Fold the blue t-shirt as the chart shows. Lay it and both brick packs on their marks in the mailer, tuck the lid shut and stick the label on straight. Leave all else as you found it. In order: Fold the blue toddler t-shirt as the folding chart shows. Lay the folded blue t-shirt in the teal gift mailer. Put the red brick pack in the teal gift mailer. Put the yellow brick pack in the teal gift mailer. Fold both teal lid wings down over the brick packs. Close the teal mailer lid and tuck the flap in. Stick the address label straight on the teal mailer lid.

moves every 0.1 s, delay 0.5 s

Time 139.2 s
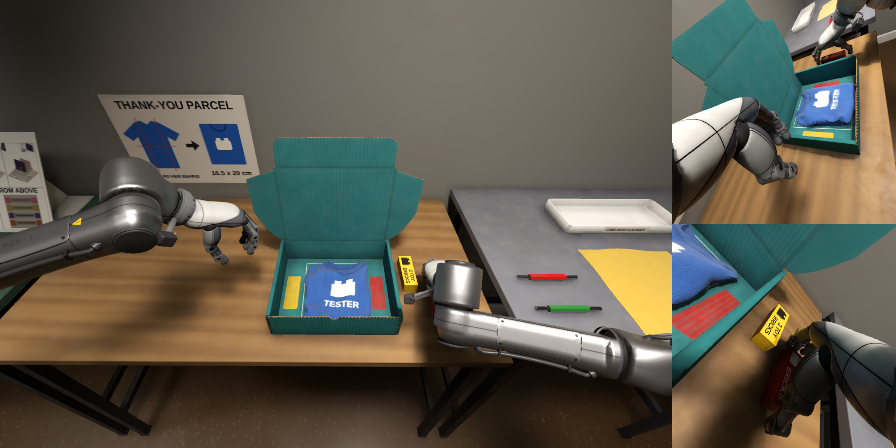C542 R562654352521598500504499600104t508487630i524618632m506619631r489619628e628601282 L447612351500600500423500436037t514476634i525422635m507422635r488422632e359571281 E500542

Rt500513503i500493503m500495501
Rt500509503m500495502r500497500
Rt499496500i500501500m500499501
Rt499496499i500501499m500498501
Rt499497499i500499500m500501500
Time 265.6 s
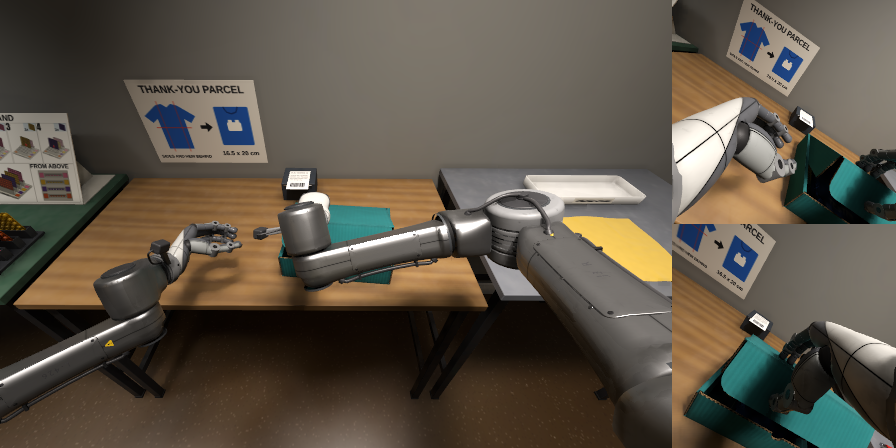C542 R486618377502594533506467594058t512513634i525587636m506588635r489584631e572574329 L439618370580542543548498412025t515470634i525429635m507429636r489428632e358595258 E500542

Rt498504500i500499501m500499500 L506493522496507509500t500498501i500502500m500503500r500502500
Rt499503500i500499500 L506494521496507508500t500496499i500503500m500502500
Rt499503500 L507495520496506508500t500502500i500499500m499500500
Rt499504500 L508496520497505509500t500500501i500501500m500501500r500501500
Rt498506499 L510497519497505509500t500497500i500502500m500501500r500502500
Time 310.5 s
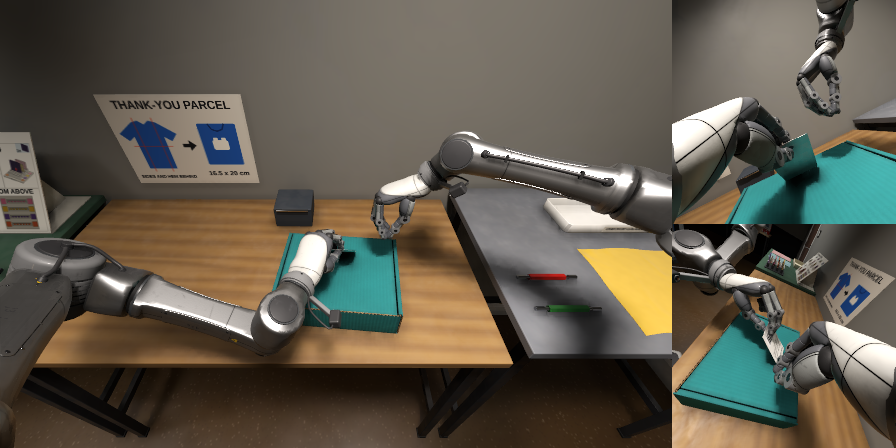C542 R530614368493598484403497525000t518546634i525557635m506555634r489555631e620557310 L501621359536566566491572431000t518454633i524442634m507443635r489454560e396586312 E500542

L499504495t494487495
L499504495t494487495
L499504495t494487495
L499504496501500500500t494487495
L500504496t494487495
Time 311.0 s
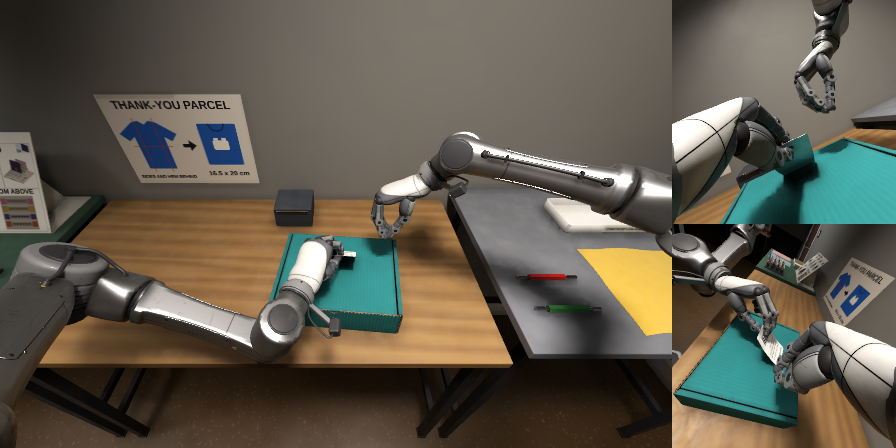C542 R530614368493598484403497525000t518546634i525557635m506555634r489555631e620557310 L501623357536566566491573432000t518454633i524442634m507443635r489454560e396588312 E500542

L500504496t494487495
L499504497501500499500t494487495
L499504497t494487495
L499503497t494487495
L500501498t493487495
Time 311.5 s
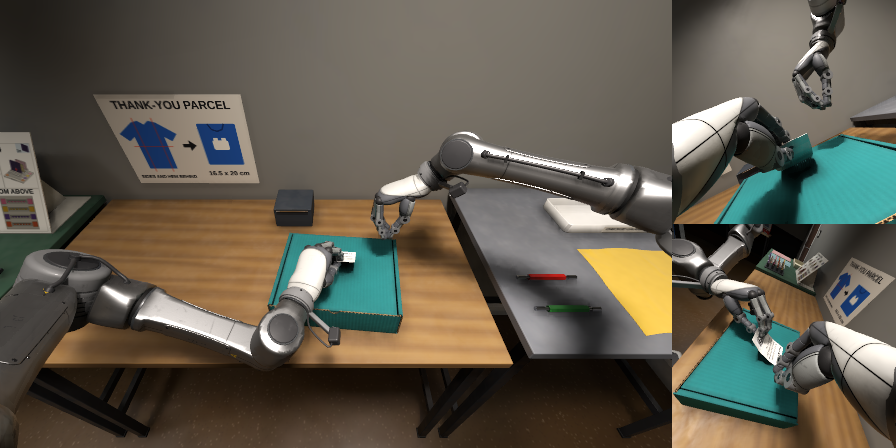C542 R530614368493598484403497525000t518546634i525557635m506555634r489555631e620557310 L500626355536565567491574433000t518454633i524442634m507443635r489454560e396590310 E500542

Lt493487495
Lt493487495
Lt493487495
Lt493487495
R498499499 Lt493487495
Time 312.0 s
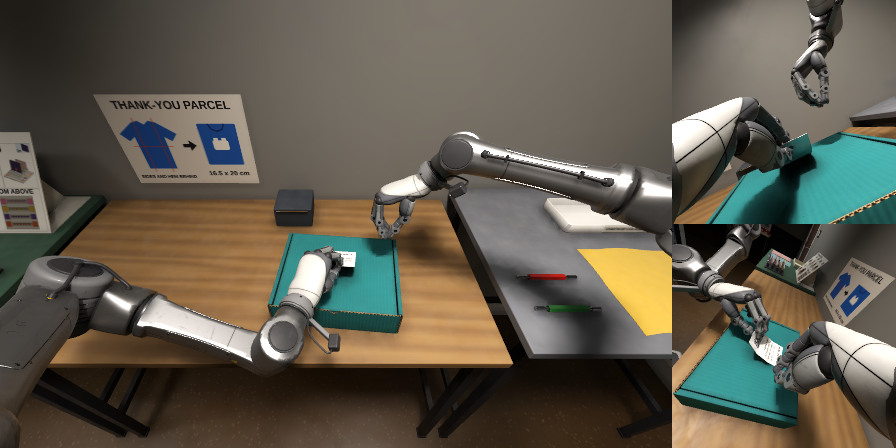C542 R530614368493598484403497525000t518546634i525557635m506555634r489555631e620557310 L500628354536564568492574434000t518454633i524442634m507443635r489454560e396592309 E500542

R494501499 L499500498t493487495
R490504499 L499502498t493487495e501497502
R489505499 L499502498500501500500t493487495e501497502
R489505499e492502506 L500502498t493487495
R488504498e492501506 L500503498t493487495
R488503498 L499502498t493487495i499509497
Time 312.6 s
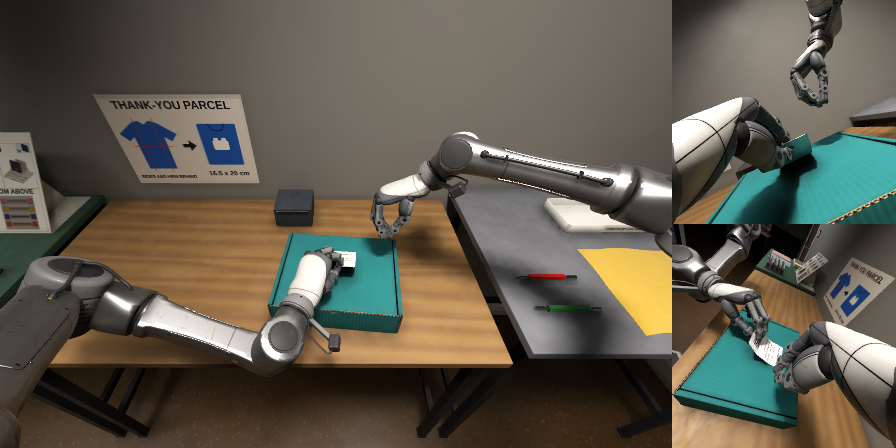C542 R529614368493598484403497525000t518546634i525557635m506555634r489555631e619558311 L500628354536564568492574434000t518454633i524442634m507443635r489454560e396592309 E500542

R488504499 L499502498t493487495
R488505499 L500502498500501500500t493487495
R488505499 L500502499t493487494
R489505499 L499502499t493487494
R488504499 L499502498t493487494
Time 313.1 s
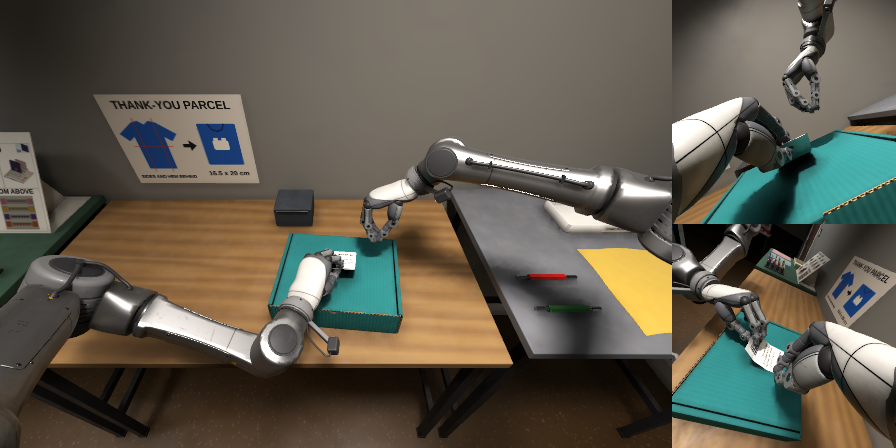C542 R523618368493598484403497525000t518546634i525557635m506555634r489555631e616558313 L500630353537564567491574434000t518454633i524442634m507443635r489454560e396592309 E500542

R489504498 L500501498t494487495
R494502499 L500500498t494486495
Rt500503499i499497499 Lt494486495
Lt494486495
L500499499t494487494
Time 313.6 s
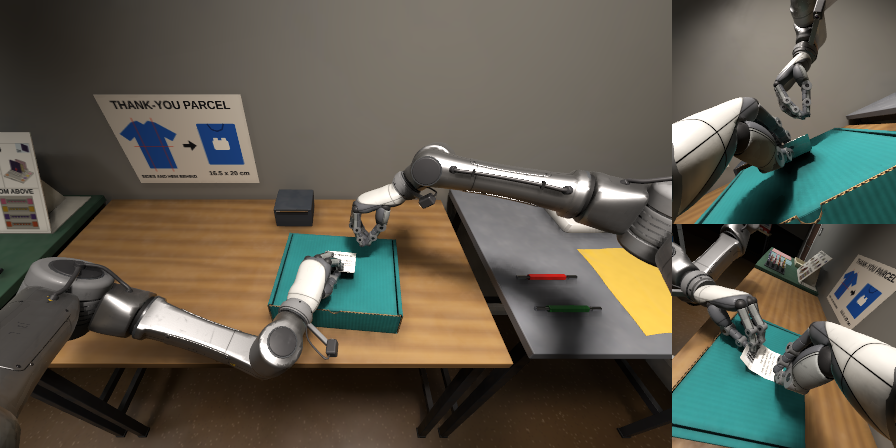C542 R517621368493598484403497525000t518546634i525557635m506555634r489555631e612561316 L500632353537564567491574434000t518455633i525443635m507443635r489454560e396593309 E500542

R499500498 Lt494487494
R496502499 Lt494487494
R492504500 Lt494487495
R491505500 Lt494487495
R491506500 L500500499t494487495
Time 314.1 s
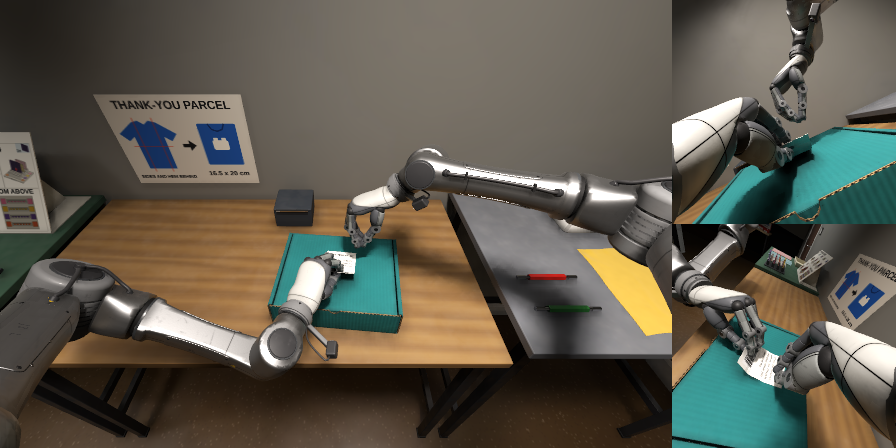C542 R515621368493598484403497525000t518546634i525557635m506555634r489555631e611562316 L500632353537564567491574434000t518454633i525442635m507443635r489454560e396593309 E500542

R491506500 L500500499501499500500t494487495
R492506500 Lt494487495
R493506500 Lt494487495
R492507500 Lt494487495
R492507500 Lt494487495
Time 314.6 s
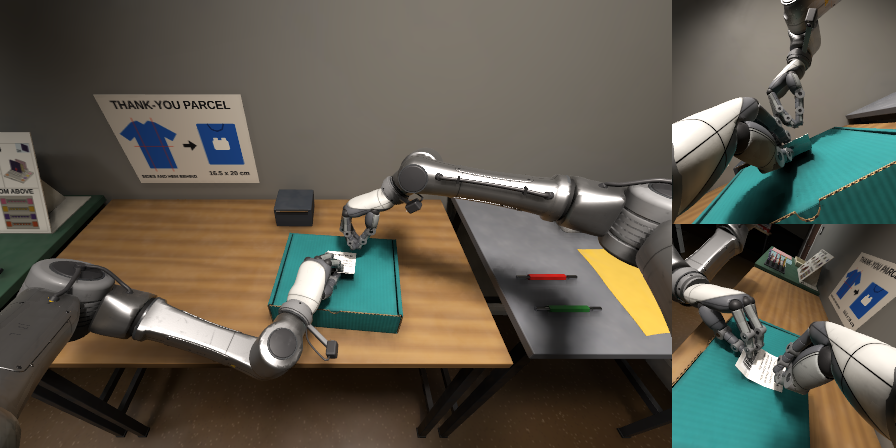C542 R512624369493598484403497525000t518546634i525557635m506555634r489555631e608563318 L500632353537564567491574434000t518455633i525443635m507443635r489454560e396593309 E500542

R493507499 Lt494487495
R493507499 Lt494487495
R493508499 Lt494487495
R494508500e492504503 Lt494487495
R495507500e492504503 Lt494487495
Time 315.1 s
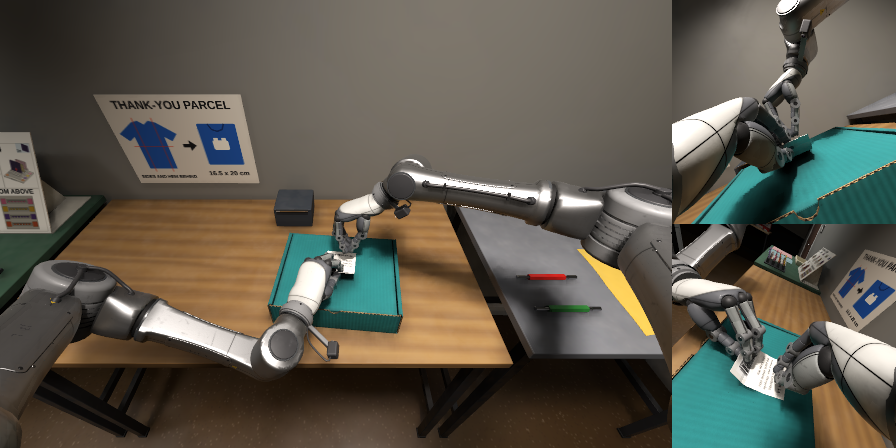C542 R507628369493598484403497525000t518546634i525557635m506555634r489555631e604566320 L500632353537564568491575434000t518455633i525443635m507443635r489454560e397594309 E500542

R497504499e495503502 Lt494487495
Lt494487495
R500499499 L500499499500499500500t494487495
Lt494487495i498509496
Rt500502499 Lt494487495
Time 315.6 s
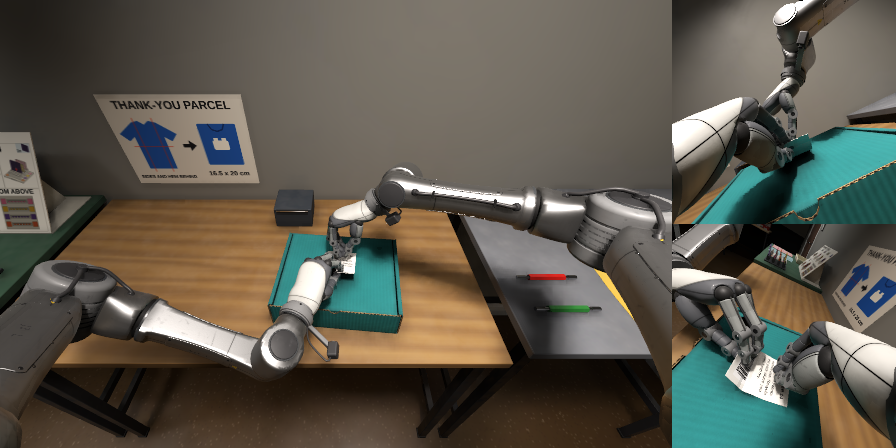C542 R504633370493598484403497525000t518546634i525557635m506555634r489555631e601569321 L500632353537564568491575434000t518455633i525443635m507443635r489454560e397594309 E500542

Lt494487495
Lt494487495
R500501499 Lt494487495
R500502499 Lt494487495
R500502498 Lt494487495
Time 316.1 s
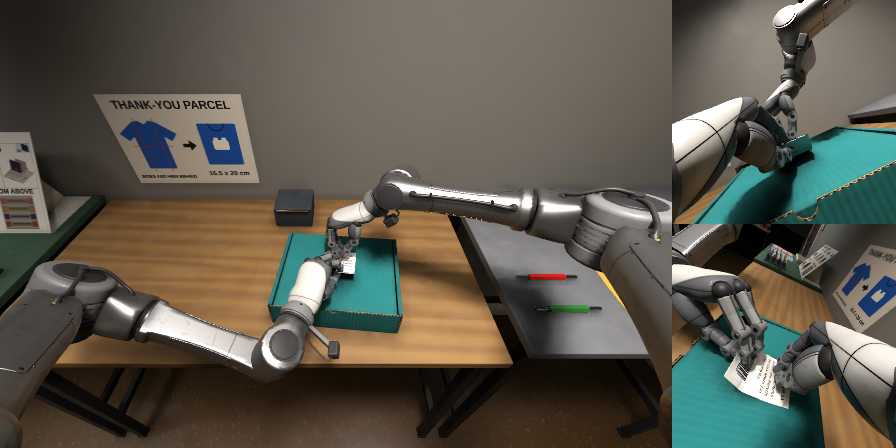C542 R503633370493598484403497525000t518546634i525557635m506555634r489555631e601569321 L500632353536564568492575434000t518455633i525443634m507443635r489454560e397594309 E500542

R500502498 Lt494487495
R500503499 Lt494487495
R500502499 Lt494487495
R500502499 Lt494487495
Lt494487495m500506497
Lt494487495
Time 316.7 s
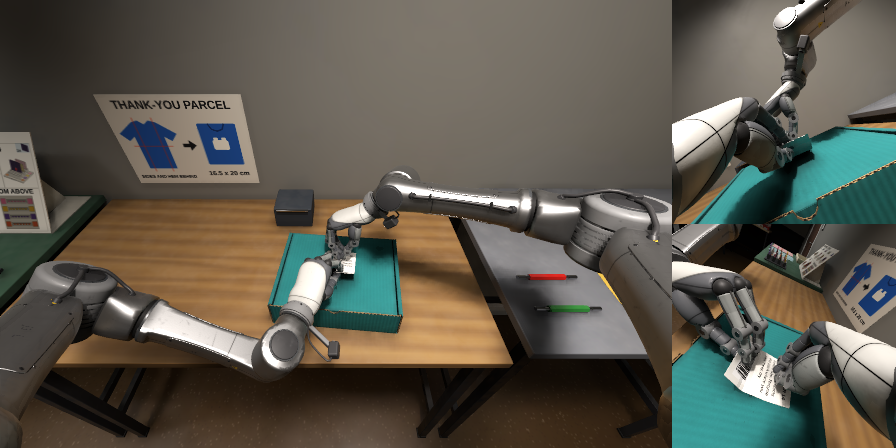C542 R503635369493598484403497525000t518546633i525557635m506555634r489555631e600569321 L500632353536564568492575434000t518455633i525443634m507443635r489454560e397594309 E500542

Lt494487495
Lt494487495
Lt494487495m499505497
R501501499 Lt497493497i499504498m500503498
L500499498t500501500i500501500m501500500
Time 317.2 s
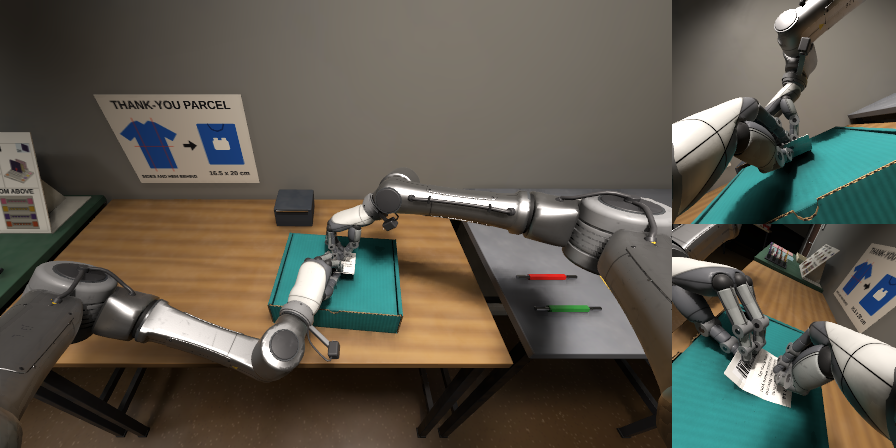C542 R503635370493598484403497525000t518546633i525557635m506555634r489555631e600570321 L500632353536564568492575434000t518455633i525443634m507443635r489454560e397594309 E500542

Li500499500m500499500
R500502499 Lt500501500
Lt500501500i500498500m499499500
L500499499t500501500m500499500
Lt500503500i500498500m500497500
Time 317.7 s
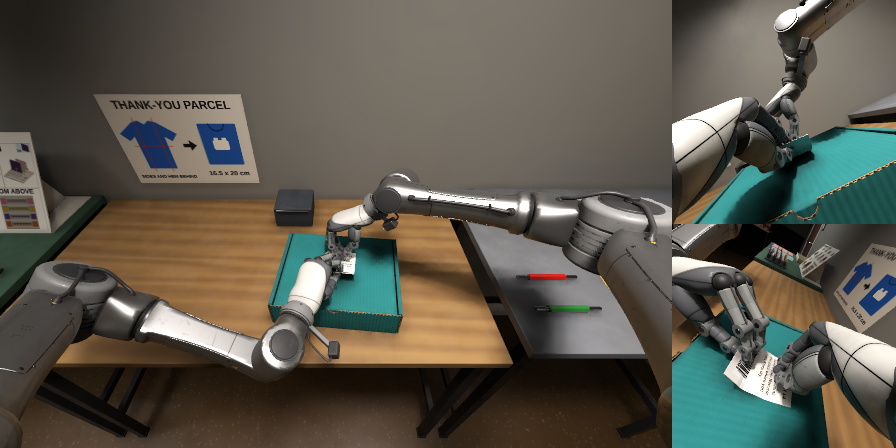C542 R503635370492598484403497525000t518546633i525557635m506555634r489555631e600570321 L500632353536564568492575434000t518455633i525442634m508443635r489454560e397594309 E500542

L500499499
Lt500503500
hold
Lt499504500i500496500m500496500r500501502
R501502499 Lt499507500i500495500m500495500r500501505
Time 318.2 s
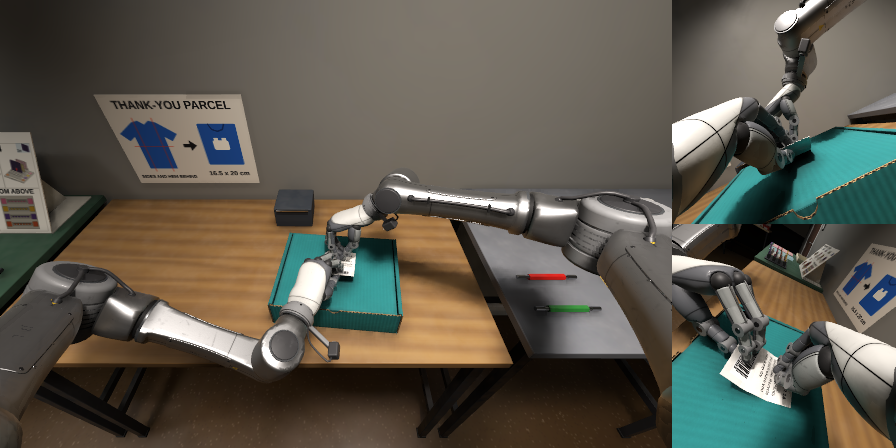C542 R503636370492598484403497525000t518546634i525557635m506554633r489554631e600570321 L500632353536564568492575434001t517457633i525440635m507441635r489454560e397594309 E500542

L500499498t499508501i501495501r500501507
Lt499507501r500501506
Lt499508501i501496501m500496501r500501505
L499498498i500497500r500501504
Lt499505500r500501503
